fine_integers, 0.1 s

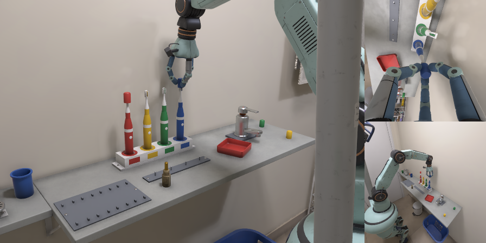R 590 -48 252, 17 0 -98, 95 -25 17, 17, tips 0 -17 146, 14 8 146, -14 7 146. Base. Camera -253 635 466, 73 -60 -31, -63 -78 1
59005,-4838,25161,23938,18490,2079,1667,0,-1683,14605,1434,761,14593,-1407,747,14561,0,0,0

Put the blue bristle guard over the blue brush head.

59006,-4838,23561,23938,18488,2083,192,0,-835,14205,456,301,14097,-443,144,14013,-7,9,0
